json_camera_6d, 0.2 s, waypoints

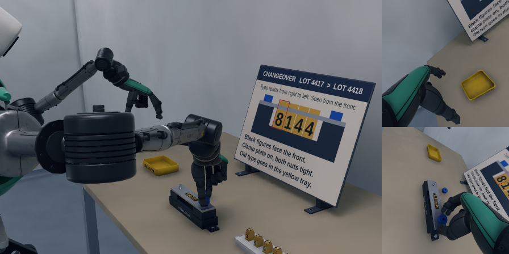R 30 163 1062, 4 96 28, 14 -28 95, 29, tips 15 25 124, 23 69 125, 6 69 125, -10 40 66, -21 39 59. L -155 -29 1444, 4 96 27, -87 16 -46, 96, tips 15 12 123, 23 -106 124, 6 -106 125, -10 -40 66, -21 -39 60. Base. Camera 511, -4 -96 -27
{"right": {"position": [0.030, 0.163, 1.062], "rotation": [-0.990, -0.003, 0.144, 0.139, -0.278, 0.950], "gripper": 0.029, "thumb": [0.015, 0.025, 0.124], "index": [0.023, 0.069, 0.125], "middle": [0.006, 0.069, 0.125], "ring": [-0.010, 0.040, 0.066], "little": [-0.021, 0.039, 0.059]}, "left": {"position": [-0.155, -0.029, 1.444], "rotation": [0.483, 0.217, -0.848, -0.875, 0.160, -0.457], "gripper": 0.096, "thumb": [0.015, 0.012, 0.123], "index": [0.023, -0.106, 0.124], "middle": [0.006, -0.106, 0.125], "ring": [-0.010, -0.040, 0.066], "little": [-0.021, -0.039, 0.060]}, "base": [0.000, 0.000, 0.000]}

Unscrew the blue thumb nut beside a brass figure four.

{"right": {"position": [0.028, 0.164, 1.063], "rotation": [-0.878, -0.097, 0.469, 0.477, -0.260, 0.840], "gripper": 0.030, "thumb": [0.015, 0.025, 0.124], "index": [0.023, 0.069, 0.125], "middle": [0.006, 0.069, 0.125], "ring": [-0.010, 0.040, 0.065], "little": [-0.021, 0.039, 0.059]}, "left": {"position": [-0.155, -0.028, 1.444], "rotation": [0.483, 0.217, -0.848, -0.875, 0.159, -0.458], "gripper": 0.096, "thumb": [0.015, 0.012, 0.123], "index": [0.023, -0.106, 0.124], "middle": [0.006, -0.106, 0.125], "ring": [-0.010, -0.040, 0.067], "little": [-0.021, -0.039, 0.060]}, "base": [0.000, 0.000, 0.000]}
